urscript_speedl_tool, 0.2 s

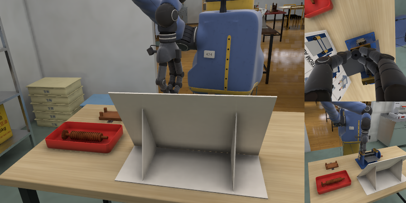R 44 319 888, 0 100 -1, 57 1 82, 19, tips 0 -22 176, 15 20 177, -15 19 178. Camera 492, -3 38 93, 100 7 0

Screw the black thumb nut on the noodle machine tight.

speedl(in_tool([0.005, 0.002, 0.000, 0.01, 0.00, 1.85]), a=5)
rq_move(249)
set_thumb([0.000, 0.000, 0.000])
set_index([0.000, 0.000, 0.000])
set_middle([0.000, 0.000, 0.000])
